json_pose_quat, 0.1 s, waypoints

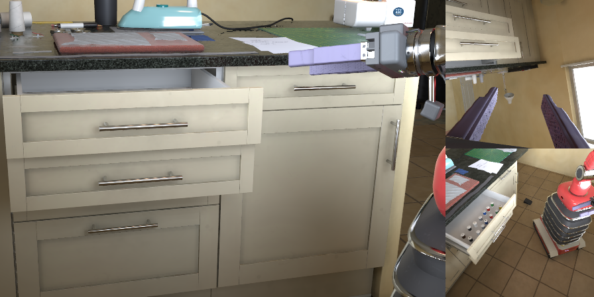R 368 -308 1016, -4 -98 -19, 95 -9 29, 70. Camera 1361 53 1196, -85 -43 -30, -46 89 3
{"arm": {"position": [0.368, -0.308, 1.016], "rotation": [0.505, 0.631, 0.445, -0.385], "gripper": 0.070}}

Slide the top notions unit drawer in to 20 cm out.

{"arm": {"position": [0.352, -0.344, 1.001], "rotation": [0.479, 0.688, 0.388, -0.382], "gripper": 0.032}}
